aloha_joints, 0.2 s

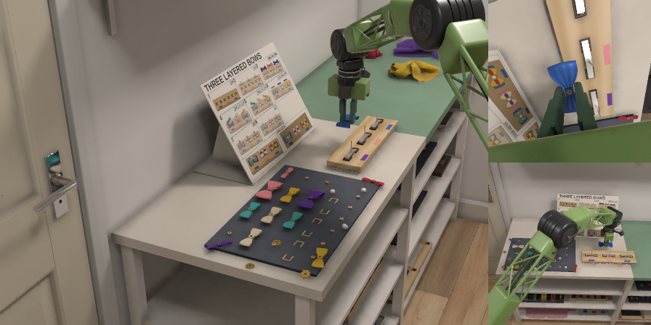R joints 17 53 65 0 63 47, 1021 -296 78, 0 0 -100, -90 -44 0, 18. Torso joints 533. Base. Camera -325 1056 910, 72 -52 -45, -60 -80 -3
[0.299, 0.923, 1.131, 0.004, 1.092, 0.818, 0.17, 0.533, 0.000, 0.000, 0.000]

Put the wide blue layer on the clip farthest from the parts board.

[0.339, 0.975, 0.991, 0.002, 1.175, 0.780, 0.00, 0.532, 0.000, 0.000, 0.000]
